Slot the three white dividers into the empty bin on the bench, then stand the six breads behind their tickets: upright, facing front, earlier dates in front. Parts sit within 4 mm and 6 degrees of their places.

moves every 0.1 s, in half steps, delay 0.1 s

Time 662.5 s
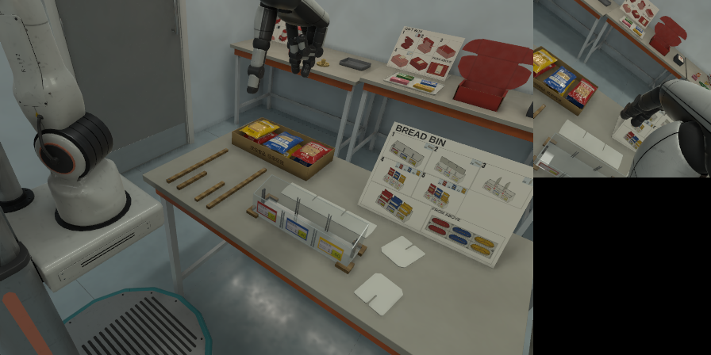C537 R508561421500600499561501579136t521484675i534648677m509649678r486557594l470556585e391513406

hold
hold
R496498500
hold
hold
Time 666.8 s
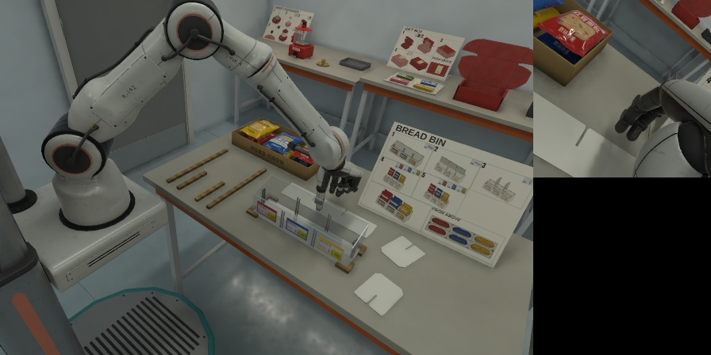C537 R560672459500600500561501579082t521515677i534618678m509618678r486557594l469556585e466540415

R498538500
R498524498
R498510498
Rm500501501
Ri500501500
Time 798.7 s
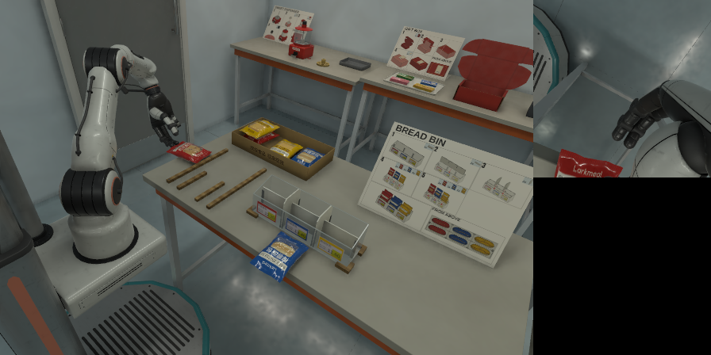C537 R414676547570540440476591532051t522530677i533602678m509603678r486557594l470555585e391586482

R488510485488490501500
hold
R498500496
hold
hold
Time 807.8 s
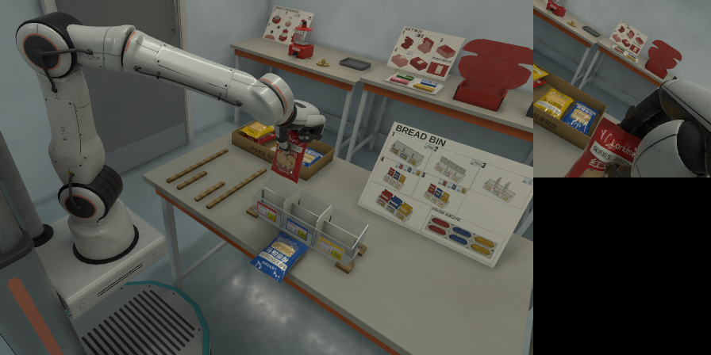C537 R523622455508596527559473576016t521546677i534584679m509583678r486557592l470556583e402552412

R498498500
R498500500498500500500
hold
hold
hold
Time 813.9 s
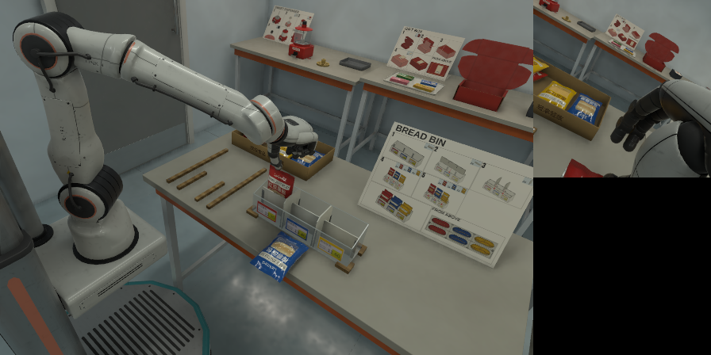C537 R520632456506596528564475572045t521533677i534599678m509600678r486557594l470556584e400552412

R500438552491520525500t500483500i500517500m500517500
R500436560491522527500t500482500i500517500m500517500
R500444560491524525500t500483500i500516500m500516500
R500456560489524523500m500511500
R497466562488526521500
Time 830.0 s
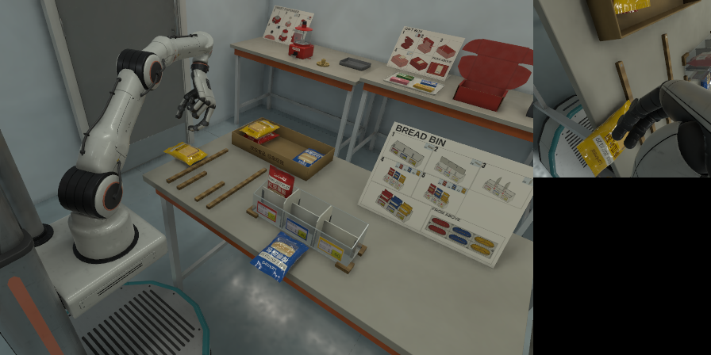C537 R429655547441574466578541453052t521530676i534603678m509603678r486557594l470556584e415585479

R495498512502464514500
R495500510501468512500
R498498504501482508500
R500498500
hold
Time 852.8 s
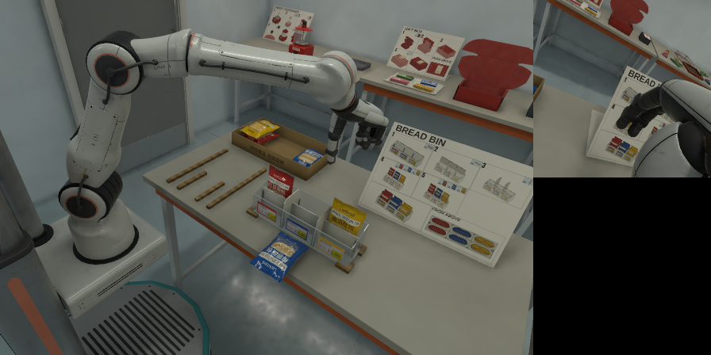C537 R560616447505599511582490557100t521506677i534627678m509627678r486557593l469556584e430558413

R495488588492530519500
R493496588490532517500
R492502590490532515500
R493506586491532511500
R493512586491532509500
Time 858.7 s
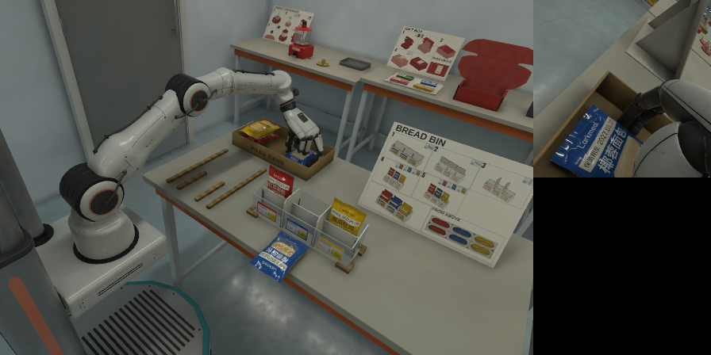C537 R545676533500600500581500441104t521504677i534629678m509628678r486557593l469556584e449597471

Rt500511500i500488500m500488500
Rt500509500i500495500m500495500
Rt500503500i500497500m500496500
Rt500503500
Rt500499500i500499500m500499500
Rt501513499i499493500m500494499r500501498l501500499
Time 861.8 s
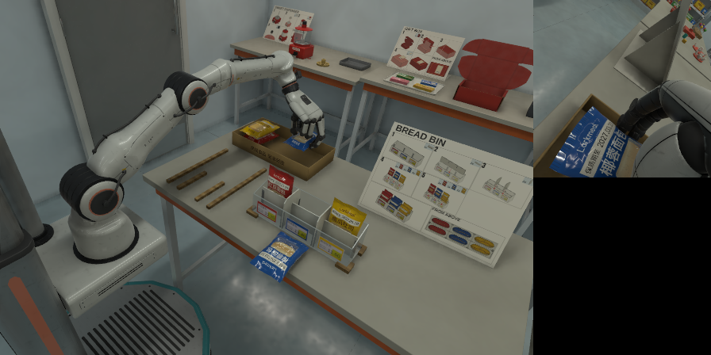C537 R546659533500600500581500441059t521523677i534603678m509604678r486557592l470555583e448595470

R474484499500488500500
R452472499500480500500
R434464497498470500500
R422460496498464500500
R418462497498464500500
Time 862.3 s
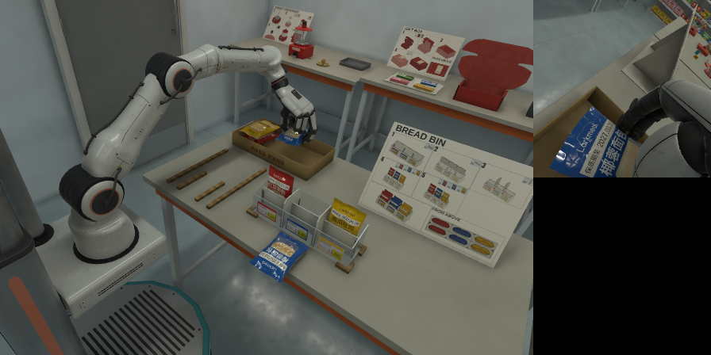C537 R534653533500600499591499458059t521523677i534603678m509604678r486557592l470555583e440581464

R414468497498466502500
R410472496500464502500
R408480494500464502500
R404486496500466502500
R400492497500466502500
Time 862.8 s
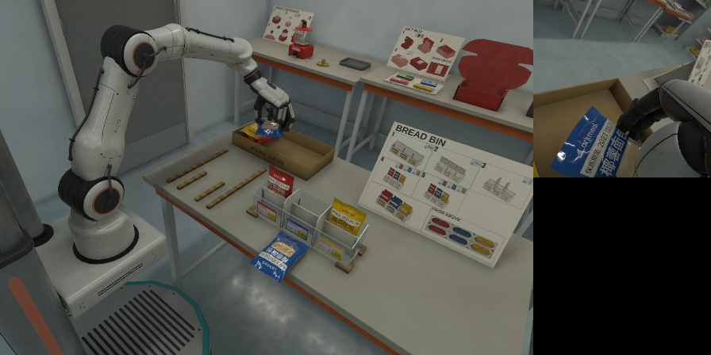C537 R510647532501600498600499491059t521523677i534603678m509604678r486557592l470555583e422563448

R398496495500464502500
R400500495500464502500
R400504495500466504500
R396510497500464504500
R398514495502464504500
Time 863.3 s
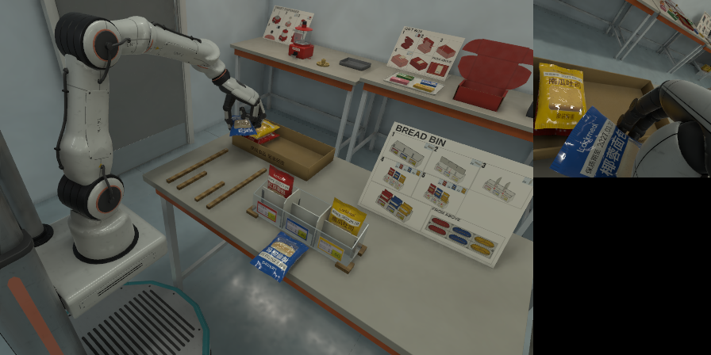C537 R482648531502600497597499525059t521523677i534603678m509604678r486557592l470555583e408555432

R400520495502464504500
R402524496502464504500
R404530496502464504500
R410536496502466504500
R412544497502464504500
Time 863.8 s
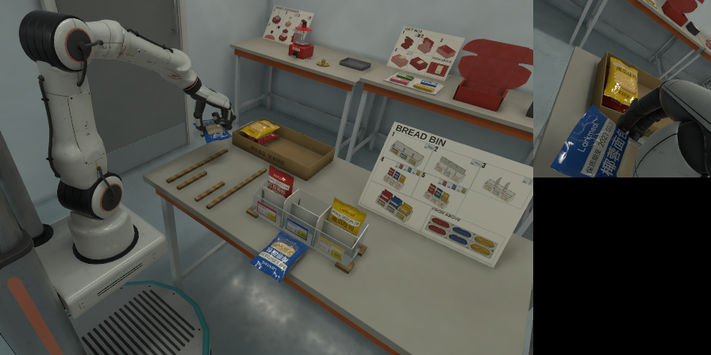C537 R455655530502600498582500557059t521523677i534603678m509604678r486557592l470555583e400552419

R416550497504464504500
R426552496504468504500
R438552497502474504500
R460548498502484504500
R480548498502492502500
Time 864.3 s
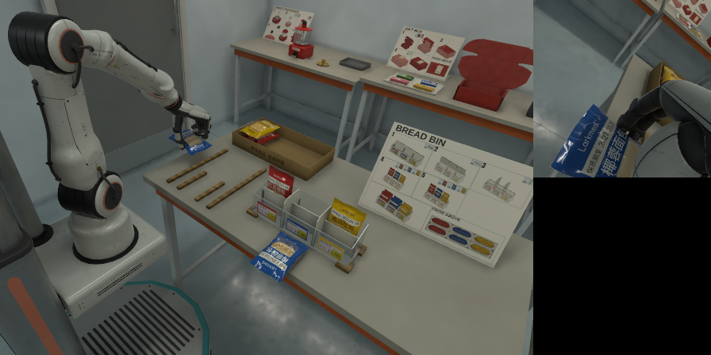C537 R435669529501600499563500578059t521523677i534603678m509604678r486557592l470555583e398552414

R496540500
R500526500
R502512500
hold
hold
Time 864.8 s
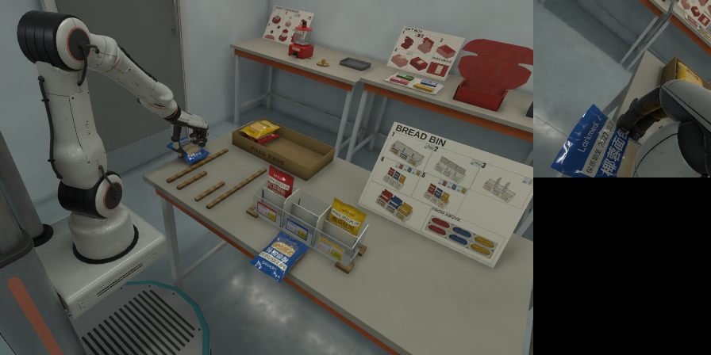C537 R434677529500600500561500579059t521523677i534603678m509604678r486557592l470555583e399552418

R500498498
hold
hold
hold
Ri500498500
Rt500499500i500505500m500504500
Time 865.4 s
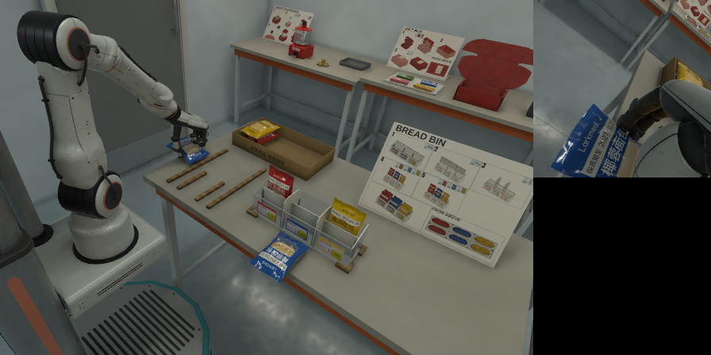C537 R433677529500600500561500579059t521523677i534603678m509604678r486557592l470555583e399552418

Rt500490500i500515500m500515500r500500501l501500501
Rt500485500i499520500m500520500r500500502
Rt500487499i499517499m500517499l500500501
hold
Rt500497500i500502500m500502500
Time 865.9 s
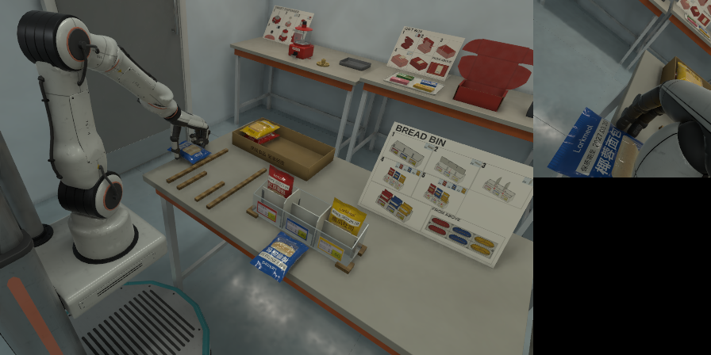C537 R434677529500600500561500579097t521507677i533626678m509626678r486557594l470555584e399552418

Rm500499500
Rt500501500
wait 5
R502500498
hold
R502500498
hold
hold
R500478500t500505500i500498500m500497500
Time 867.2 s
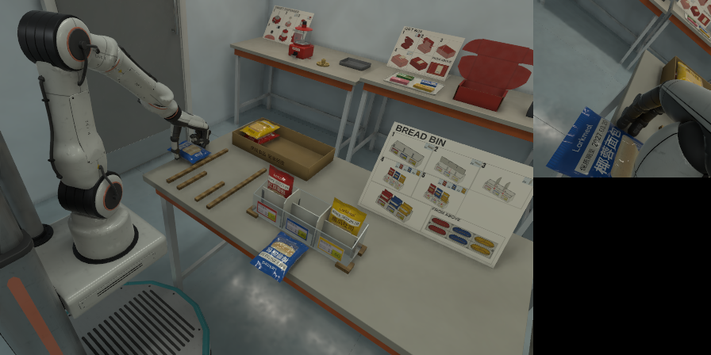C537 R434677529500600500561500579098t521507676i533626678m509626678r486557594l469555585e399552419

R500458502500498500500t500510500i500493500m500491500
R501444508496494500500t500513501i500490500m500488500
R500446518490490499500t500512500i500489500m500488500
R496462534482484496500t500510500i500489500m500488500
R493482544475480493500t500509500i500488500m500489500
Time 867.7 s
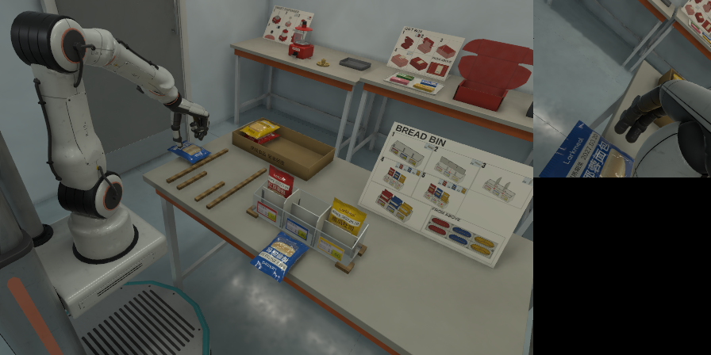C537 R434665532502600495557503582071t521521677i533614678m509613678r486557594l469555585e398552415

R493492548473476491500t500507500i500495500m500495500
R493494548473474491500t500502500i500494500m500497500
R491496543475476493500t500502500
R492496541474476495500t501505499i500494499m500495499r500500499l501500499
R490498537474476495500t500501500i500499500m500499500r499500500l501500500
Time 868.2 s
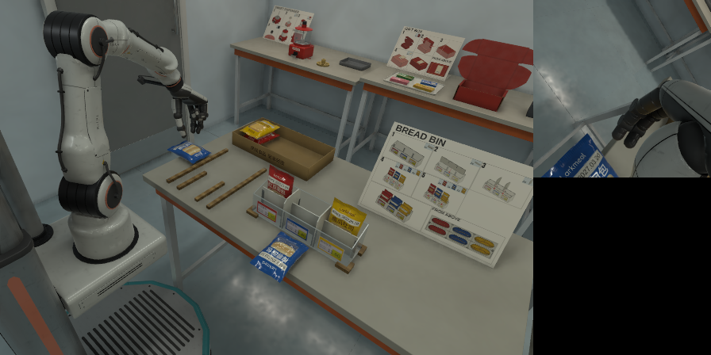C537 R432663543513595471539522590054t521528677i533603678m509604678r486557594l469555585e401555434

R488502533475476493500
R487504527477474493500t500499500
R483504524474474495500
R484506520474476497500
R482510518474476497500
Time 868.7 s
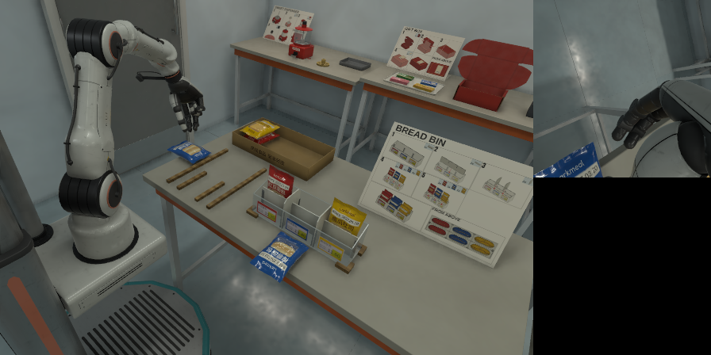C537 R429664551528584453519543588051t522530676i533603678m509603678r485557594l470555585e401561452

R482510516474476497500
R481510512474476497500
R481512508474476497500
R479514506474474497500
R477516504474474499500
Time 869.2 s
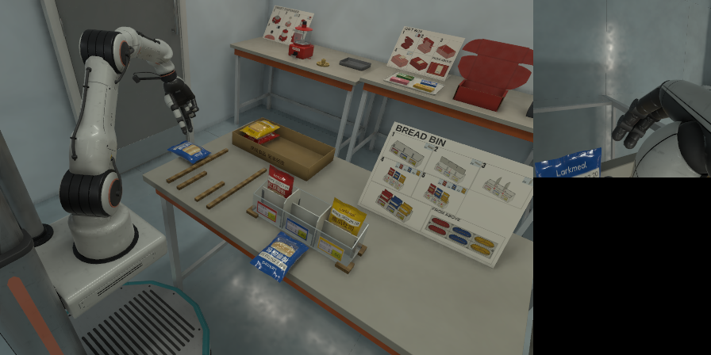C537 R425666554543569442501564577051t522530676i533603678m509603678r485557594l470555585e400570467

R476516499472476499500
R479518494472476499500
R477520489474476501500
R476522483474476501500
R476522481472476501500
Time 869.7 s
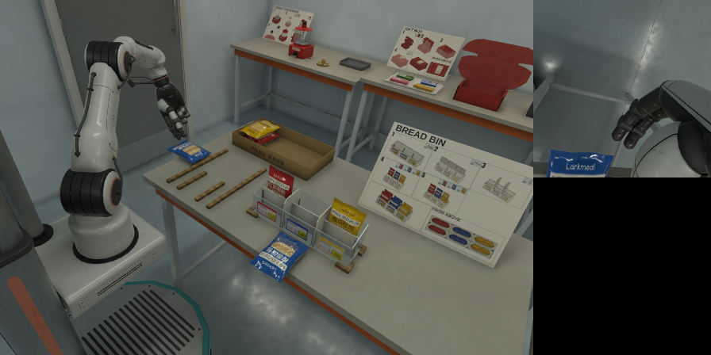C537 R419671553558553438486581557051t522530676i533603678m509603678r485557594l470555585e396580477

R475524475472476501500
R475524471474476503500
R475524469474478503500
R477522471476480501500
R482516480482486502500
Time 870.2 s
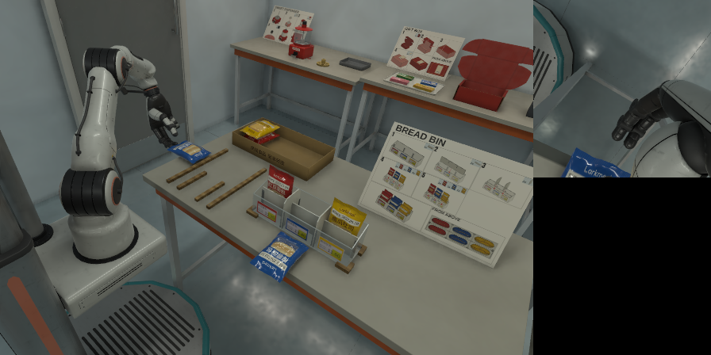C537 R413677547571538441475592530051t522530676i533603678m509603678r485557594l470555585e391586482

R490510485488490501500
R497504492
hold
hold
R509498491
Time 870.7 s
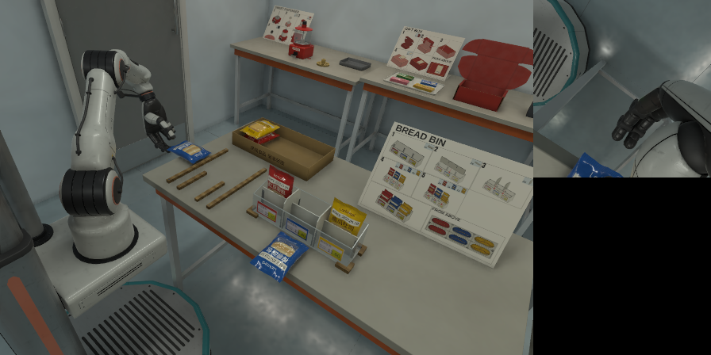C537 R411679545575534443473594521051t522530676i533603678m509603678r485557594l470555585e389588483

R522498484
R537496474500498502500
R548496467
R552496465502498500500
R546498469502498500500
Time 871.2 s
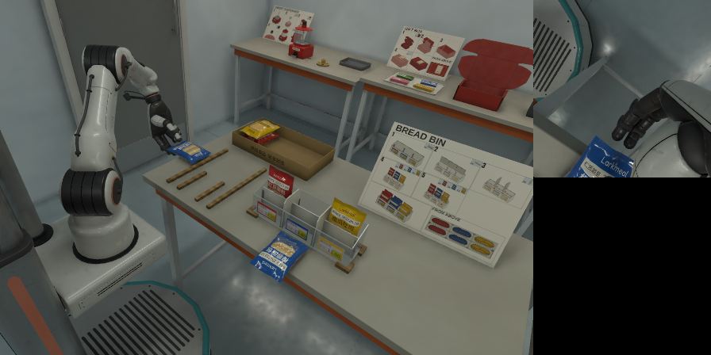C537 R420679539575534444472594520051t522530676i533603678m509603678r485557594l470555585e392583480

R531498477500498500500
R518498484500498500500
hold
R502496496
hold
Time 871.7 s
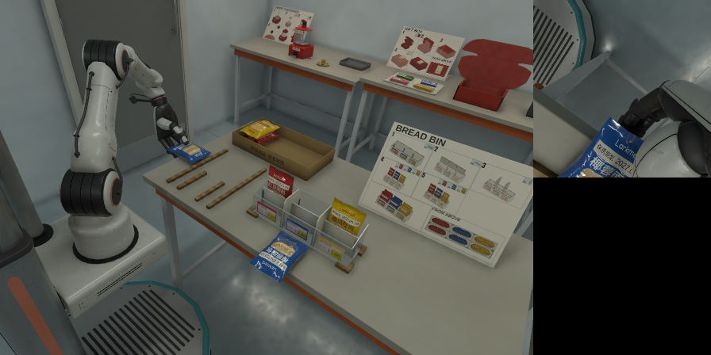C537 R426679535576535445472594520051t522530676i533603678m509603678r485557594l470555585e395579476

hold
Rt500502501i500496500m500497500
Rt500508501i500490500m500491500
Rt500511500i500487500m500488500
Rt500513500i500486500m500488500
Rt500512500i500493500m500489500
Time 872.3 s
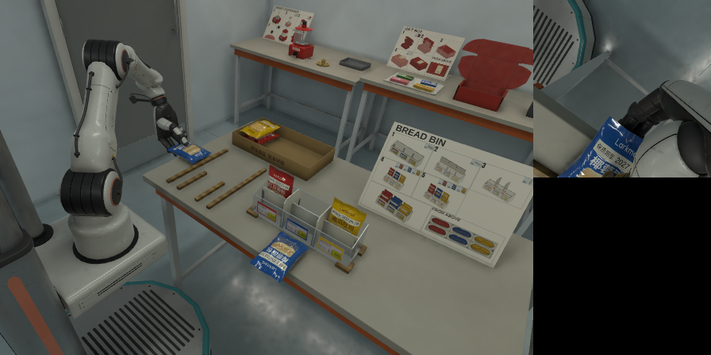C537 R426679535576535445472594520032t522539677i533591679m509593678r485557594l470555585e395579476

Rt500510500i500493500m500494500
Rt500502499i500497499m500498499
Rt501516495i499489497m499492497r500500498l500501498
Rt502528491i498484495m499485494r500500496l501500496
Rt503534488i497482494m499483493r500500496l501501496
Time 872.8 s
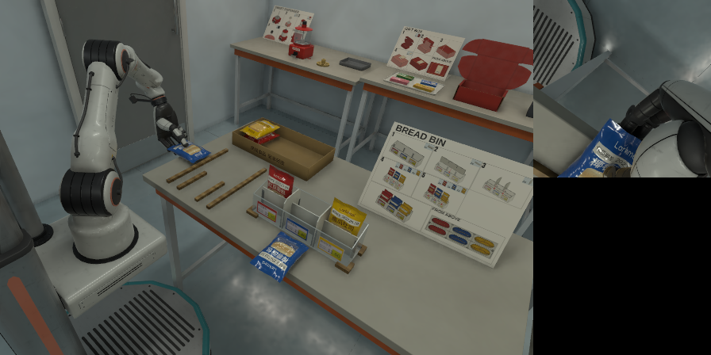C537 R426679535576535445472594520016t522546677i534582678m509585678r485557593l470556583e395579476

Rr500500496l501501496
Rt502521492i498491496m500492496r500501496l501501496
Rt501516495i499493498m500494498r500501496
Rt501513496i499494498m500495498r500501496l500501497
Rt501510497i499496499m500496499r500501496l500501497
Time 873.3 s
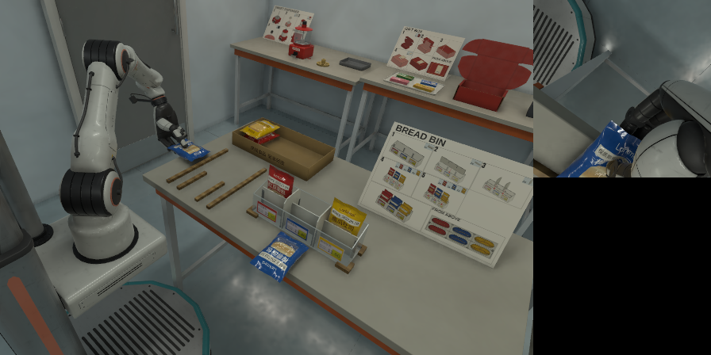C537 R426679535576535445472594520007t522551676i533578677m509581677r486558586l470557577e395579476

Rt501508498i499496499m500497499r500501496l500501497
Rt501508498i499497499r500501496l500501497
Rt501506498i500497499m500498499r500501497
Rt500506499i500497500m500498500r499502499
Rt500505499i500498500r499501502l501499502
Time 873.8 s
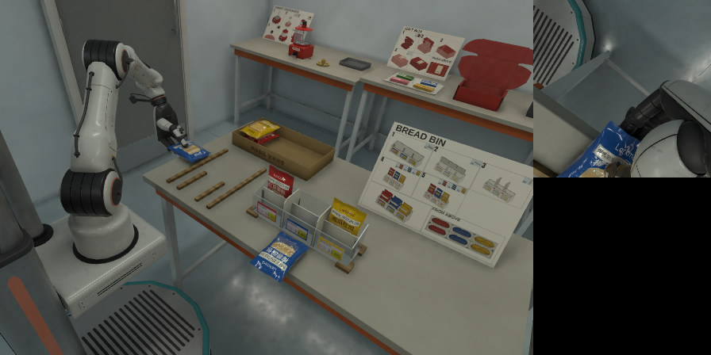C537 R426679535576535445472594520013t522547677i534580678m509583678r486559580l469559573e395579476

Rt500505499m499498500r500500504l501499504
Rr500499505l501498505
Rr500499505l501499504
Rt500505499r500499504l501499504
Rr500499503
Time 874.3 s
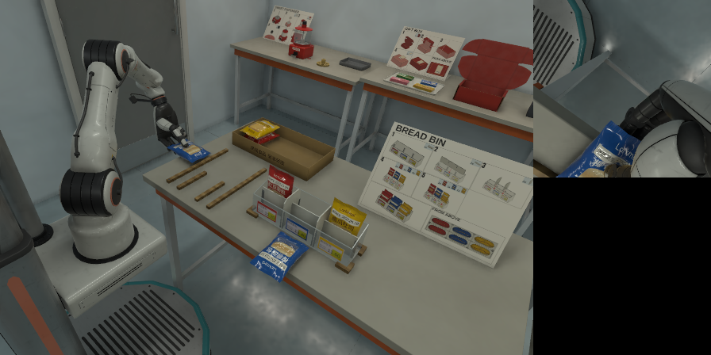C537 R426679535576535445472594520015t521546677i534581679m509584679r486559587l470557579e395579476

Rr500499503l500499502
Rt500505499l500500502
Rr500500502
hold
Rl501500501
R502490496504500504500
R502476496507500509500r500500501
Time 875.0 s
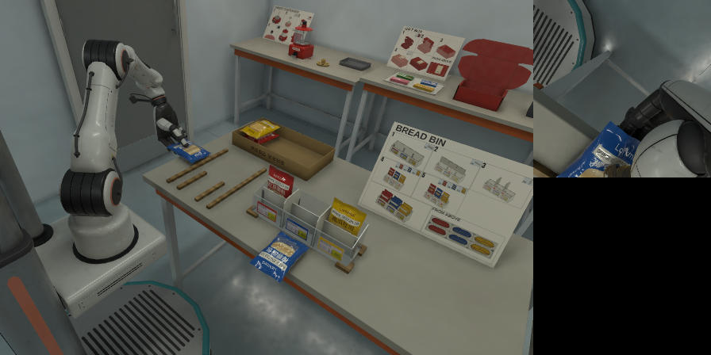C537 R426679535576535445472594520016t521545678i534581679m509583679r486558591l470556582e395579476

R504458496514500518500
R505442494519500526500
R511428487523502529500
R516422478521508526500
R522416466518512522500
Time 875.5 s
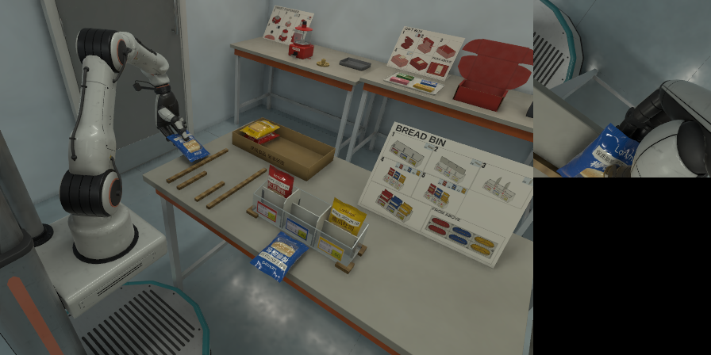C537 R427668534568554451456584532015t521545678i534581679m509583679r486558592l470556583e399568463

R527412455514516518500
R532408445510520515500
R535404439508522515500
R535404437509524513500
R535406437509524513500
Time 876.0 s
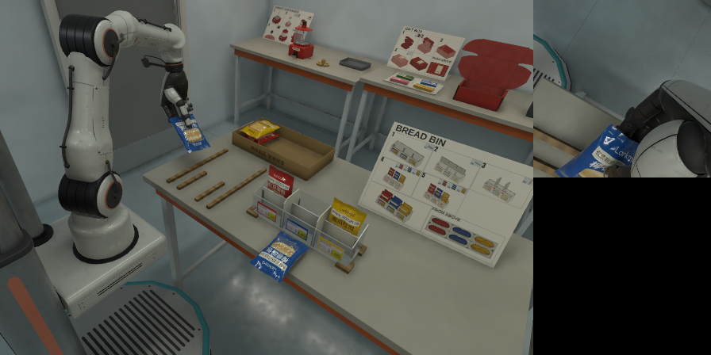C537 R433646522550572452448570550016t521545678i534581679m509583679r486558592l470556583e403557441

R537410438509522513500
R545414434509524511500
R549420433511524511500
R556424430511526509500
R562432428513526509500
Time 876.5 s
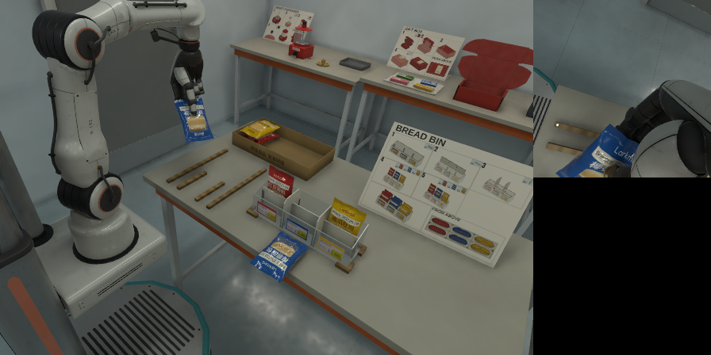C537 R443623505530583452453556568016t521545678i534581679m509583679r486558592l470556583e402553422

R568438427513526507500
R572444425513526507500
R577448424515528506500
R581452422518528504500
R581460424518528504500
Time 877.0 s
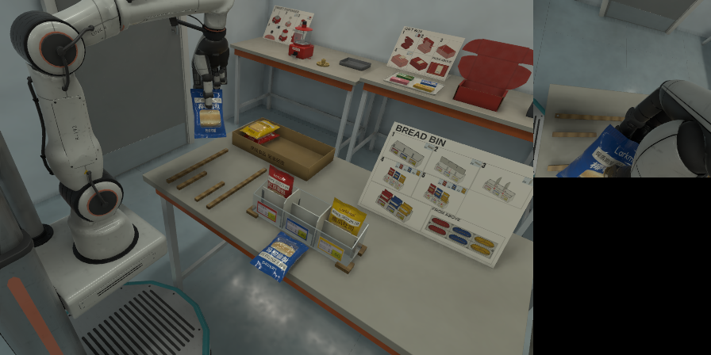C537 R461607486511592462468540586016t521545678i534581679m509583679r486558592l470556583e397552412

R583468424516530502500
R586474427516530500500
R588480427518530498500
R590488425518530498500
R592496427519530496500
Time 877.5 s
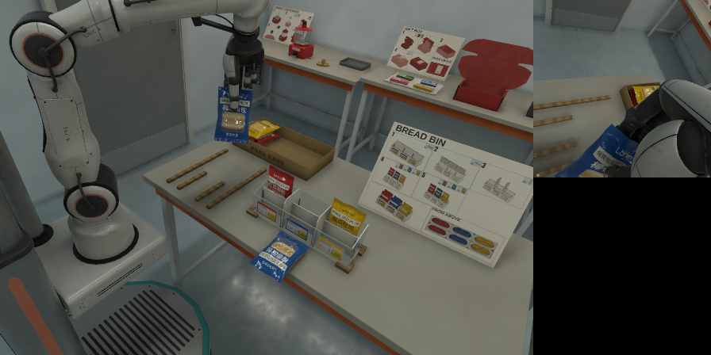C537 R483599467500598479492521598016t521545678i534581679m509583679r486558592l470556583e397552412

R592506431517530494500
R587516439517532492500
R587526443517532490500
R586536449515532490500
R585546455515532488500
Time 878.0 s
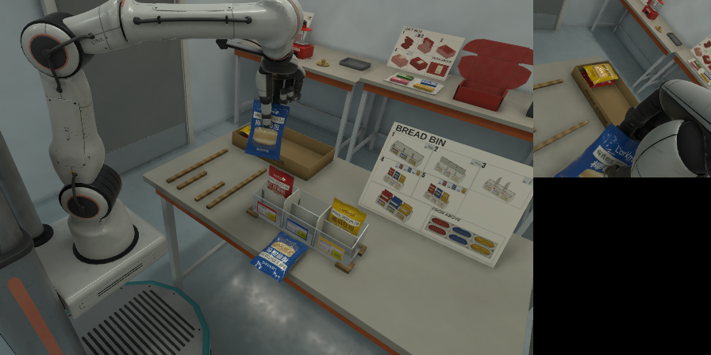C537 R507601451501600498521502598016t521545678i534581679m509583679r486558592l470556583e404552413

R585554461516530486500i500498499
R582562463514532485500
R580566466514532485500
R576566470514530485500
R563556475511526487500
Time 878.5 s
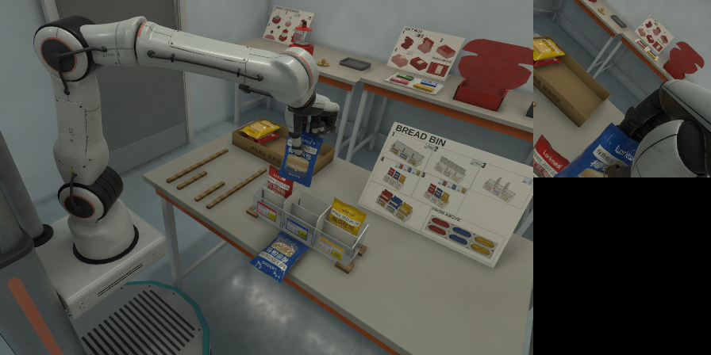C537 R531616442511599511547485587016t521545678i534581678m509583679r486558592l470556583e410553411

R544540483507518491500
R523520490503510492500
R508508497
hold
hold
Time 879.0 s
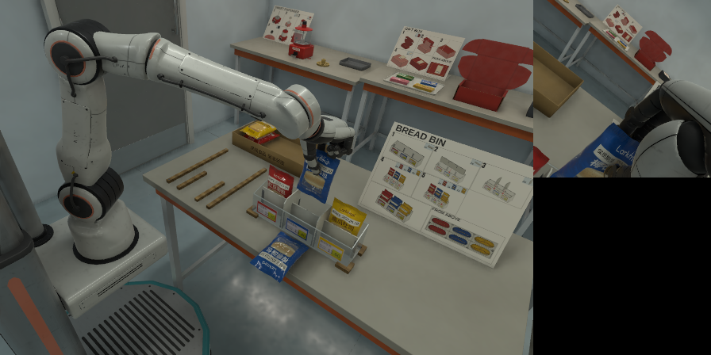C537 R542625438519597516558476578016t521545678i534581678m509583679r486558592l470556583e414554410

R498500502500502498500
hold
hold
hold
hold
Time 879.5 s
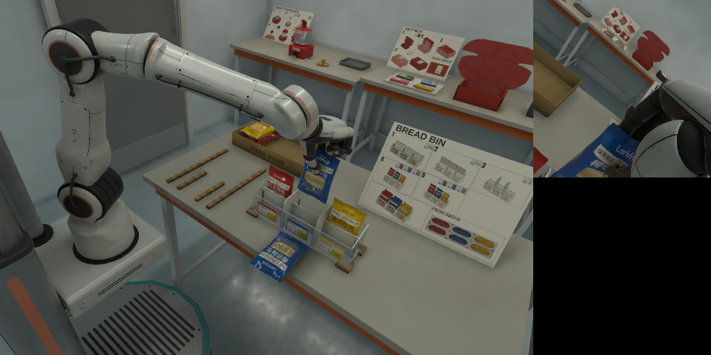C537 R542625438520597516558475577016t521545678i534581678m509583679r486558592l470556583e414553411

hold
hold
hold
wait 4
R496512502499504494500
R492530501498508486500
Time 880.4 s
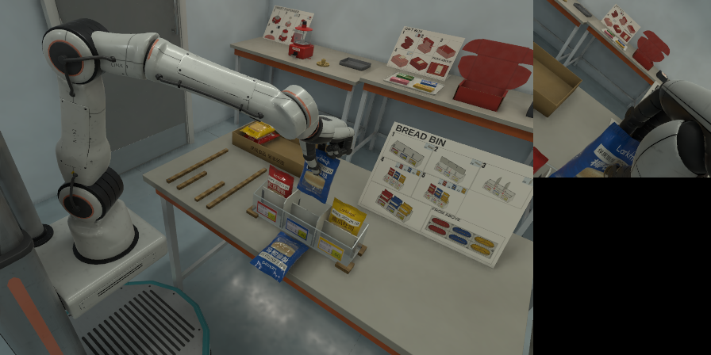C537 R542625438520597516558475578016t521545678i534581678m509583679r486558592l470556583e414553411

R492550501
R496566498
R500576498
R498574500
R496568500
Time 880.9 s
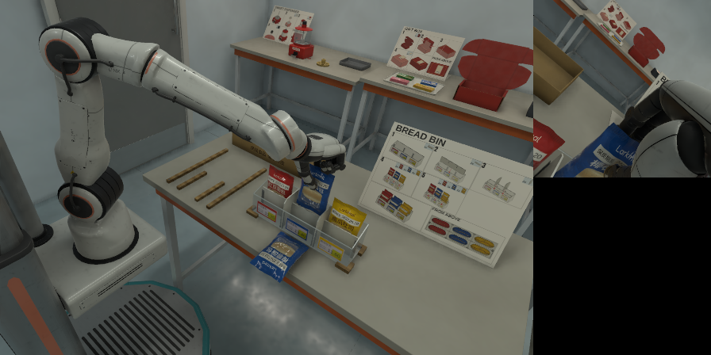C537 R542640438527595514559472576016t521545678i534581678m509583679r486558592l470556583e413553411

R498558500
R498540500
R498526500
R498510500
hold
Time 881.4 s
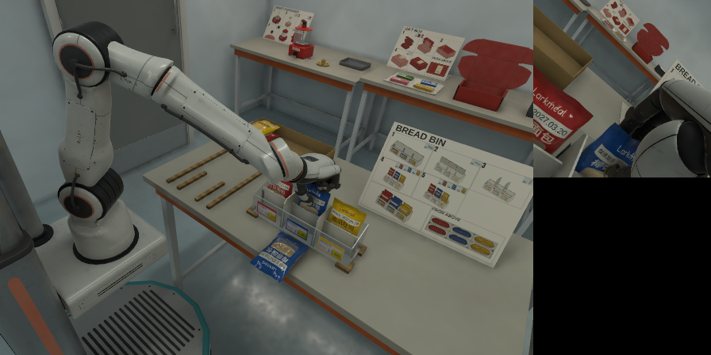C537 R542653438527595515559472576016t521545678i534581678m509583679r486558592l470556583e418554410

hold
hold
Rt501504499i499499500m500499499
Rt500499499i500505500m500505499r500499501l500500501
Rt500493499i501512500m500511499r500499502
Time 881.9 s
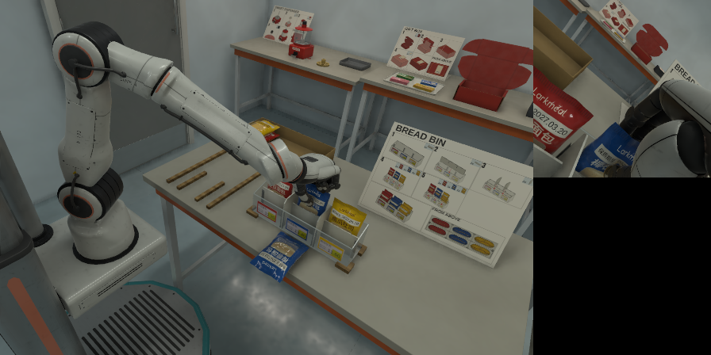C537 R542653438527595515559471576016t521545678i534581678m509584679r486558592l470556583e418554410

Rt500492499i501512500m500512500l500499502
Rt501493499i500514500m500509500r500500501
Rt501496500i499507500
Rt500499500i499503500m500501500
hold
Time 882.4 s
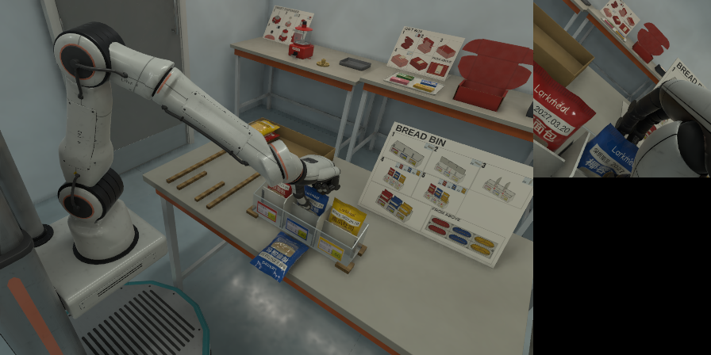C537 R542654438527595514559472576040t521535676i534597678m509597678r486557594l470555585e418554410

hold
hold
hold
hold
R498496500
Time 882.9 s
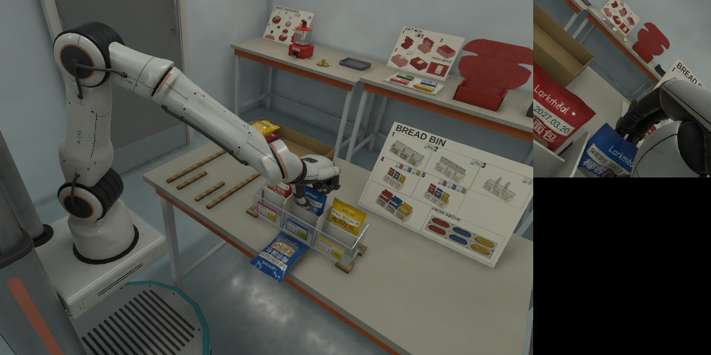C537 R542654438527595514559472576040t521535677i534597678m509597678r486557594l470555585e418554410

R498492500
R500482500
R500466500
R498452500
R498438500
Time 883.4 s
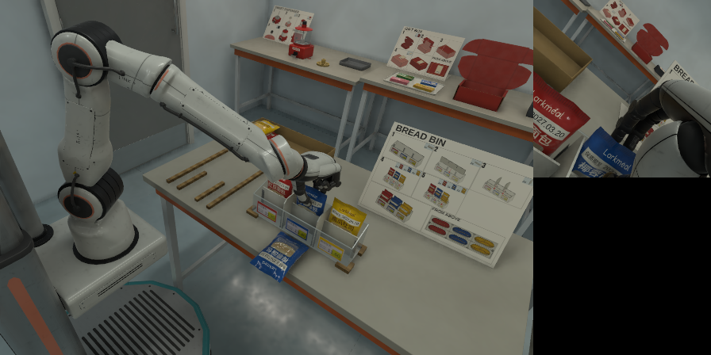C537 R542650438527595514559472576040t521535677i534597678m509597678r486557594l470555585e417554410

R500434502
R500438502
R498452502500500500500
R500474500
R500494500
